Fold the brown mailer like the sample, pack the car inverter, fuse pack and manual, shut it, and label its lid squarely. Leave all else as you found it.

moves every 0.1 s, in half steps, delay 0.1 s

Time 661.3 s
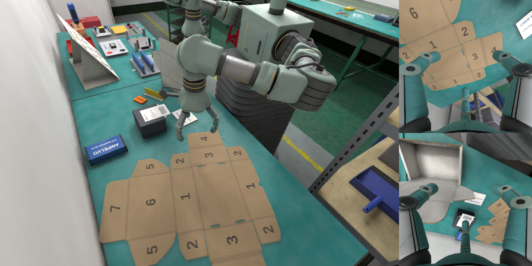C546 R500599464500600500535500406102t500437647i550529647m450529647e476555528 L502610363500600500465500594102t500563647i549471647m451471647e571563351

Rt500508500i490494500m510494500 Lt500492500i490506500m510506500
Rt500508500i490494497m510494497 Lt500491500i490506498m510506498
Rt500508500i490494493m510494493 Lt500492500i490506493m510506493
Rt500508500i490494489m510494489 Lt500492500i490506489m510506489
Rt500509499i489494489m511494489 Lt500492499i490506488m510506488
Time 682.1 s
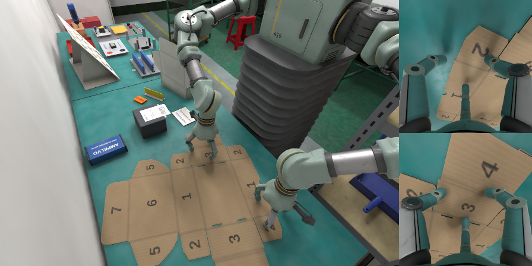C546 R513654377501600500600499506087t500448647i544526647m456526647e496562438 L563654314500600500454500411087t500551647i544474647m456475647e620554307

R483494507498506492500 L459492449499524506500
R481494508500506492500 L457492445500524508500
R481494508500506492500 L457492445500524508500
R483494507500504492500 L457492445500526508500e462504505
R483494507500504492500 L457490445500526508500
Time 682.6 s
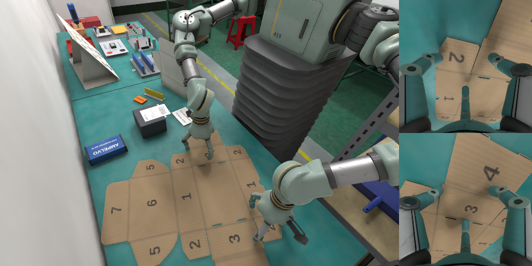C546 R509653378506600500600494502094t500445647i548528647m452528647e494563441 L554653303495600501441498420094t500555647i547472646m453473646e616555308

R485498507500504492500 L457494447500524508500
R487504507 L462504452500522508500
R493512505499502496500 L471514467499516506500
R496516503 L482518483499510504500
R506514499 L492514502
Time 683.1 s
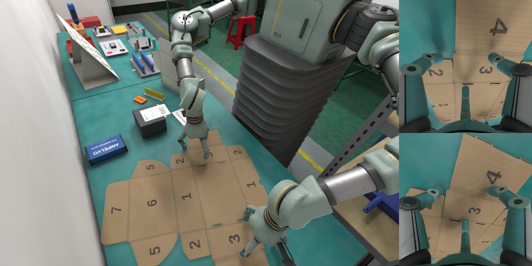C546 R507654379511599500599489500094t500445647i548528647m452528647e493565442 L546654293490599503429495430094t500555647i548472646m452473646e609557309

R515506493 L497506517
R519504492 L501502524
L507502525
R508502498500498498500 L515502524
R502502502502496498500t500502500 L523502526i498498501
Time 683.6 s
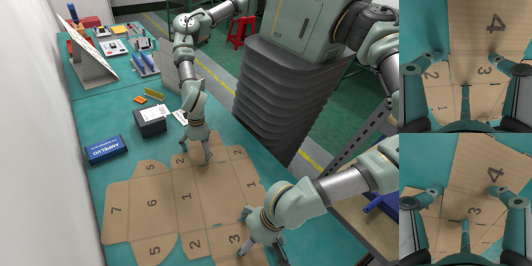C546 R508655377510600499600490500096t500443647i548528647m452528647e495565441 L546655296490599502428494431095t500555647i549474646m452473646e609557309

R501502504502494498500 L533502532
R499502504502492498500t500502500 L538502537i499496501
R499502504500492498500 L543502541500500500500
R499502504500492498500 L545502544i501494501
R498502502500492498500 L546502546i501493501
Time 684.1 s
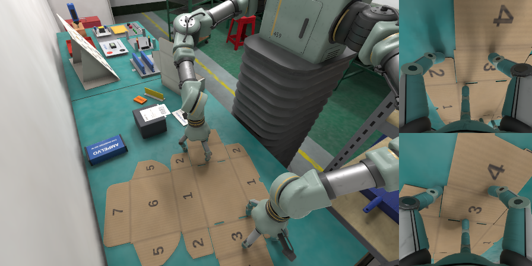C546 R508656378510600501599490503095t500445646i548528647m452528647e495565440 L551655301490599501428494431093t500556647i547476646m452473646e616556308

R498502502502492498500 L546502546502500502500
R498502500502490498500 L546502548i501493501
Rt500500501 L546504548i501493500
R500502500500490498500 L544504548
R502502500500492498500t500499501 L544504546
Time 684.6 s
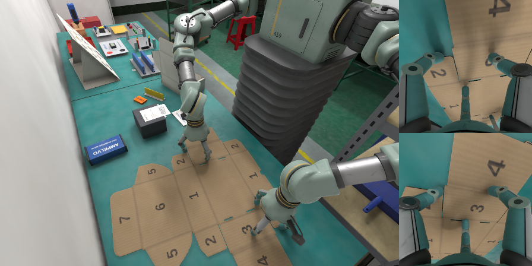C546 R507655378510600502599490508094t500446646i548528647m452528647e495565439 L560655310490599501427493432094t500556647i548473647m452473646e624555307

R502502500500490498500t500498501 L542504547e524498499
L539504543i501494500
R502502500502492498500t500498500 L534504540
Rt500498500 L530504537
R504502499502494498500 L527504533i500494500
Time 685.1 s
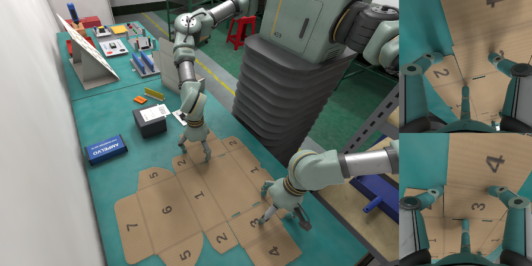C546 R507655377509600503599491512094t500445647i548528647m452528647e496565438 L567655317490599501427493432095t500556647i549472646m452473646e629554307

R504502499500494498500t500498500 L524504530
L521502524
Li500494501
Rt500499500
R502502502
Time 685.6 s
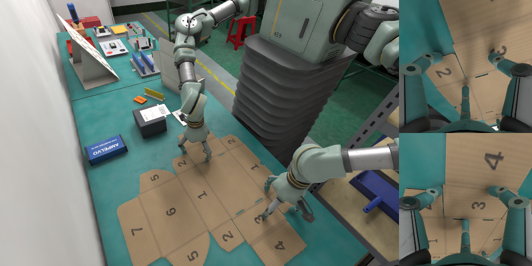C546 R507655377509600503598491515095t500444647i548528647m452528647e496565438 L570655321490599502427494432095t500556647i549472646m452473646e631554307

hold
hold
R506504501t500508500i494496500m507496500 L503506507t500492500i493503500m508504500
R509506502t500512500i491495499m510494499 L503508507t500489500i490506500m511506498
R513506502i490494498m510494498 L502508510500500502500t500489499i490506500m511506497
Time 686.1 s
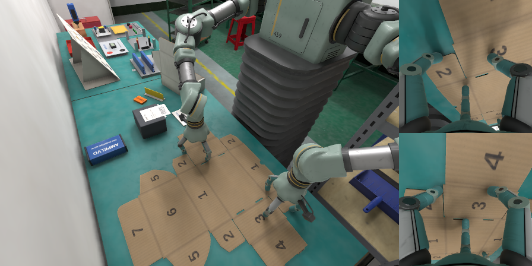C546 R507656377508600503599491515086t500447647i543525647m458525647e496565438 L570655321491600502427494432085t500549647i548473646m459476646e631554307

R517506503501498496500t500512497i490494492m510494492 L498506509500500502500t500489493i499500500m510506491
R517504503i490494489m512493487 L496506509t500489489m512507488
R515502501t500512495i489494489m510494489 L497504507t500489488m510506490
R510492500t500513495i490494493m509495494 L496494503t500490492m509505495
R504480497t500515492i491495497m508495498 L493482497i497500501m507504498
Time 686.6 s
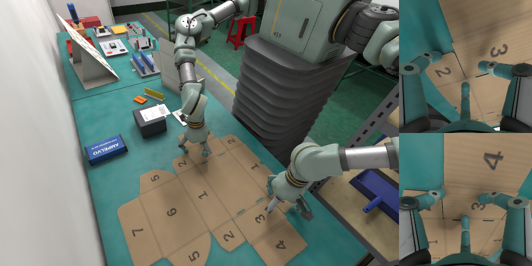C546 R507656377509600503598491515056t500453643i526515634m474515633e497565438 L570656322492600501427495432063t500531634i552472645m475486633e630554307

R497472493t500514498i498499500m502499499 L480472494i496500501
R489468488t500515499i494496497m507496496 L466464492i497499501
R481474487t500519494i484491488m517490488 L459466488500496502500t500499500m501501500
R477476488498500500500t500518485i482490486m518489487 L454472483502492500500t500498500
R476480490496504501500t500499494i503502503m496502504 L450480475504488499500t500497500
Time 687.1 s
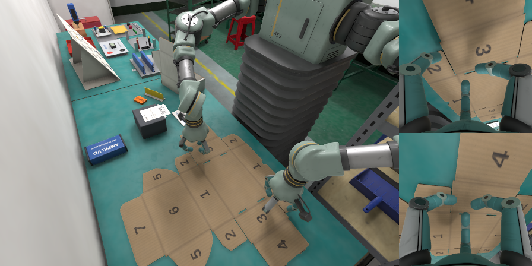C546 R505651374510599503598489515011t500481633i510506624m491505624e497563437 L564650319490599502428494431057t500527632i551471647m480488632e627552307

R475484495494506501500t500498499i508505508m491505508 L451486469504486499500
R474488501492506500500t500496503i511506508m488507508 L453490468504484499500t500498500
R473490505492508500500m495504503 L453492468504484499500
R475492507492508500500 L455492468504484499500e450500504
R475494507492508500500m499501501e489500516 L454492464504484499500t500506503i497502500m502501499e451502508
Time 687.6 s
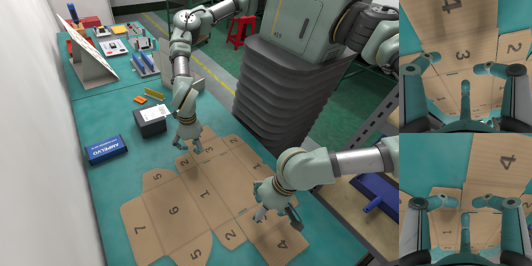C546 R500649373510599498599490511029t500477632i520511632m481511632e494562440 L554649313491599504436497423055t500524632i551470647m480489632e619552307

R475494507490508500500 L458492461504486499500t500505503i486508500m508504496
R475494509490508500500 L463492458506486499500t500503499i494504500m500500501
R477494507490508502500 L470494453506486499500t500495498i491506499
R477496509492508502500 L474494450508488498500i490506492m496498502
R475494509492508500500 L481496447510488498500i489506491
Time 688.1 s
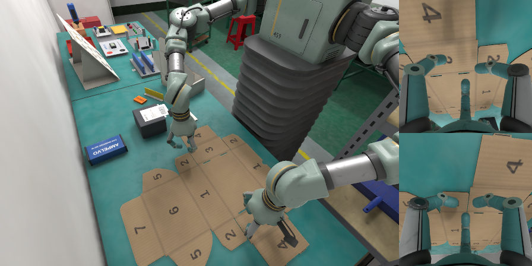C546 R494649374510599491599491506030t500477632i520511632m480512633e491561444 L546648303491599508444501417044t500525633i538479644m481489633e612553308

R475494509492508500500 L485496446510490500500i489506488
R473494509492508500500 L491496443510490498500i490505492
R477494507492508500500 L492496447510492500500i491505496
L495496462t500496498i498501500m504502497
R493496503 Lt500492496i494504498m510506494
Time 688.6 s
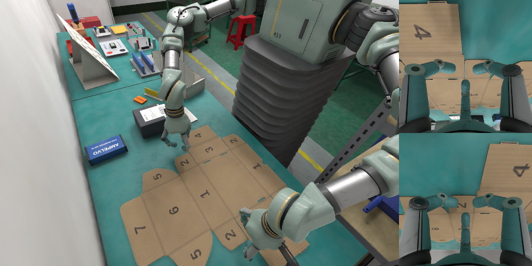C546 R489648375510598485600491501030t500477632i520511632m480512633e489562449 L544648292491598515449509414032t500522632i523486633m481489632e606557310

L501496496500498500500t500501500i497502499m501500500
Lt500499500i492505496m502501499
L503496504t500505502i499500500m494496503
hold
R502512500 L488508502
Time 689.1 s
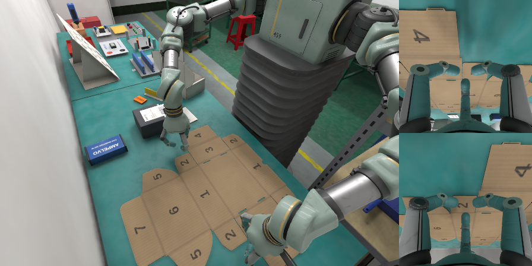C546 R489648375510598485600491501030t500477632i520511632m480512633e489562449 L544648291491598515450509414028t500522632i519489632m482489631e606557310

R506536491498502500500 L469532500500502500500i502499501
R509554486 L459550498
R508560490 L465558499
R503544495 L480548500
R502524502 L492526502498500500500
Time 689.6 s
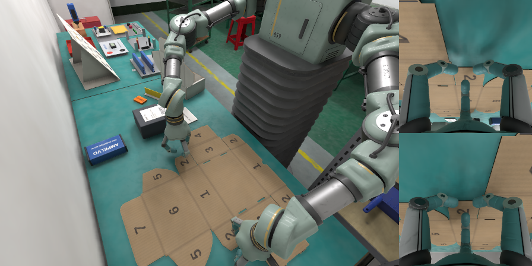C546 R490657372510598484600490500030t500477632i520511632m480512633e492569446 L537657290492598516449509414031t500524632i520488632m480488632e596565314

hold
hold
L503496504
R501498504
L503498504
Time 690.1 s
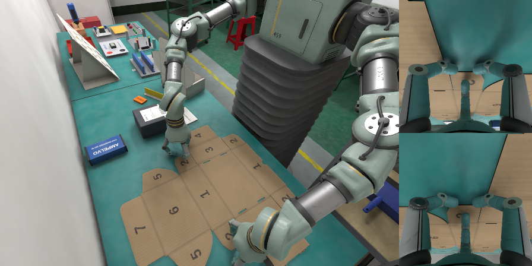C546 R490659372509598484600491500030t500477632i520511632m480512633e493570445 L537659290491598515449509414031t500524632i520488632m480488632e595567315

R502504502 L501504506
R504508499 L502508508
R506510497 L498508511
R507504495 L496504513
R511502492t500500501 L493500518
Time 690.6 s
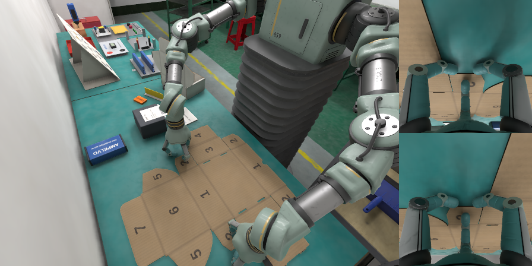C546 R490660372509598484600491500030t500477632i520511632m480512633e494571445 L537660290491598515450508414031t500523632i520488632m480488632e595568315

R512502488 L492500520t500500501
R510500490i500501501 L493498518
R507498495t500499501 L496498513
R507494495 L496492513i500499501
R507486495i500501501 L496486513502502502500
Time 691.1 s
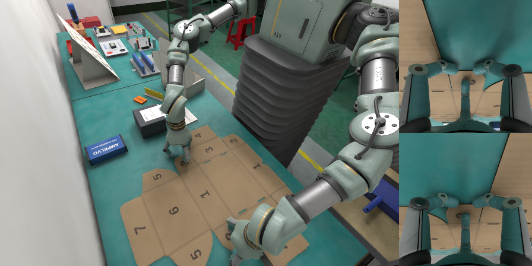C546 R491660370509598485600491500030t500477632i520511632m480512633e495571443 L536660292491599514450508414031t500524633i521489632m480488632e595567315

R509476492491498496500 L495476515509502506500
R513466491482498489500i499501501 L493466518518502511500
R515458485475498487500t500502500 L489458525523502514500
R519454480473498485500 L486454531527502515500t500497499
R523456473470498483500t500503499i498503500 L481456538528502517500t500496499
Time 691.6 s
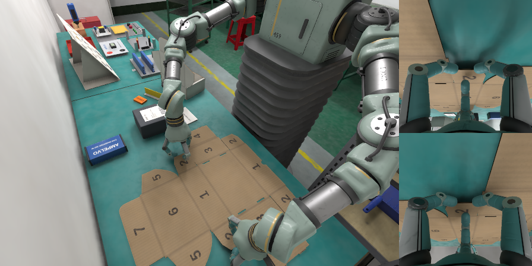C546 R491654369514596475599486500032t500474634i521510633m480512633e491570449 L535654293485596524450513415033t500526633i521489633m480488632e598566314

R524460469471498485500t500504499 L479462541530502517500i498498501
R523474471479498488500 L481478538t500497499i498499500
R520490478488496492500t500502500m500499500 Lt500496499i495501499m503502499
Rt500503499i496499499m503498498 Lt500495498i493503498m506504497
Rt500504499i493497498m506496497 L491508518504502501500t500496499i491502498m507504497
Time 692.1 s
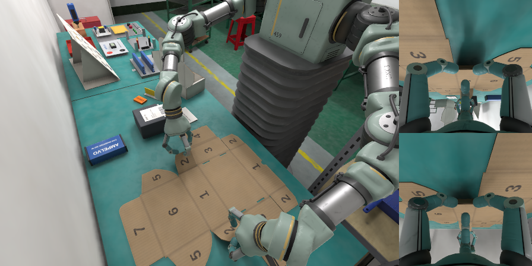C546 R493648366520591463598479503030t500476631i520511631m481511632e489571453 L533648297479591535448520417027t500522631i521491630m483490631e599566314

Rt500505498i492496497m508496495
Rt500499501i502501502m497502501 Lt500503502i504497503m495497503
Lm493496503
Rm494503503
hold
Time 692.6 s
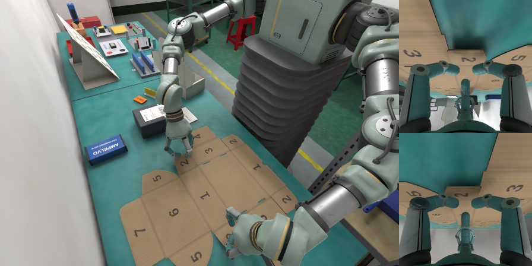C546 R494649364522590463598478504028t500477632i519511632m481511632e490572453 L532649298479591537448521417030t500523632i520489632m481489632e598566314

R501496506 L503494506
R503496506 L503494506
hold
L503494506
hold
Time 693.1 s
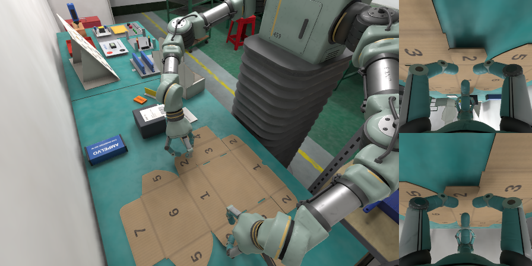C546 R495649365522590463598478504030t500477632i520511632m480511632e489572453 L533649298479591537448521418031t500524633i520489633m480488632e599566313

hold
hold
R529496492511500506500 L518498476495500497500
R556496483523500514500 L531504449491500496500
R582494474534500520500 L534530444491498496500
R588496473537500523500 L527556462493498497500
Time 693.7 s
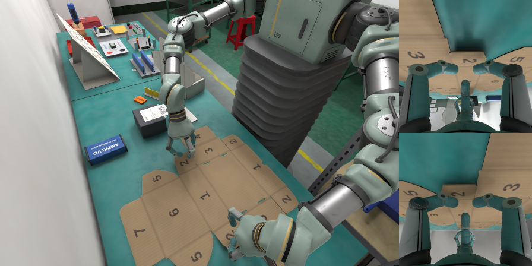C546 R499649363518594470598482503030t500477632i520511632m480511632e492568445 L535649293480592534448519417031t500524633i520489633m480488632e598567314

R588498473539500523500 L515554485
R584504473537498523500 L504532501498500498500
R571530480532498518500 L498512511
R556556485525500515500 L496506519
R535562493 L486504533
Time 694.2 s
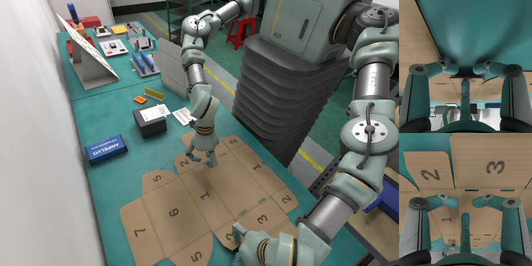C546 R516652358503600495600497501030t500477632i520511632m480511632e508565424 L537658290481593532449519416031t500524633i520489633m480488632e593573318

R518550499 L479496547500500500500
R505534503 L478476545505500503500
R501526504 L485454538509500506500
R501516504 L488440531
Rm500500501 L485438536
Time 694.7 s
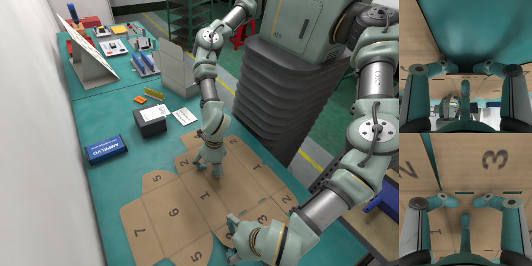C546 R519660357500600499600500500030t500477631i520512631m480512631e514570421 L533655296479592535448520417031t500524633i520489633m480488632e597569315

Rt500500502m500500502 L478446543t500499500
Ri501500502 L470456553502500500500
Ri500500503 L465468562
Rt500499503m499500503 L462484568
Ri500500503 L462504568t500499499
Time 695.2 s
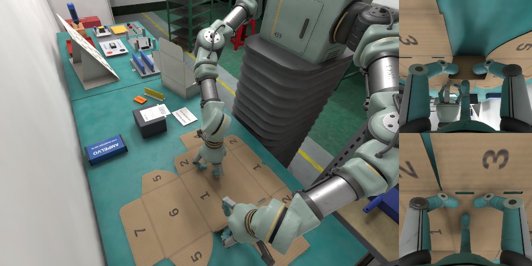C546 R519660357500600499600500500029t500478631i520512631m481512631e514570421 L528646306479591536448521417031t500524633i521489633m480488632e599563313

L466526564
Rt500498503 L470540555
Ri501500503 L476546543
Rm498500503 L482544532e469526518
L488540523
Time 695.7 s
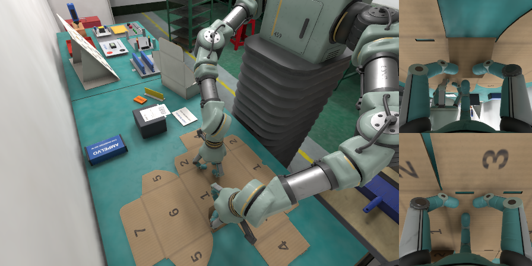C546 R519660357500600499600500500029t500478632i520512632m481511632e514570421 L522652317479591536448521417031t500523632i521489633m480488632e594568316

L492528514
Rt500497503 L499512504498500500500
Ri501500504 L507480493491500498500i499499499
L514448479484500493500i500499500
R501510506m497501503 L520424466479500488500t500501500
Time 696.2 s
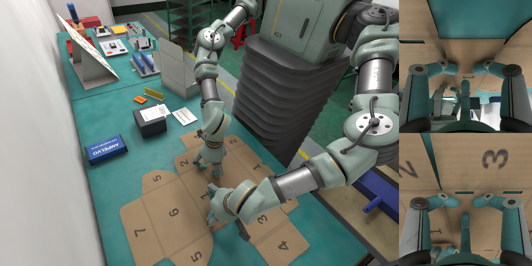C546 R519660357500600499600500500029t500477632i520511632m481511632e514570421 L521655319479592535448520417030t500523632i520488632m480488632e593566316

R501504504 L524416457475500485500
R501496504 L528418454472500483500
R501490504i501501503 L530424453472500483500
R499490504 L522444467
Ri502502501m498501501 Li500501500
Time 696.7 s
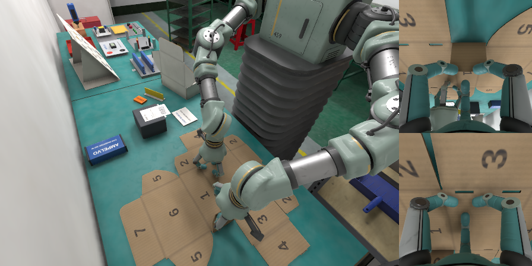C546 R519659357500600500600500500031t500476635i520511635m479512635e514569421 L526640309489598518450510414031t500524632i520488632m480488632e596551313

R501494506t500501498m501500498 L508486498495500497500
Rt500502498i500500498
hold
Rt500501499i499499498m501500499 L500498502500500500500
L500498502
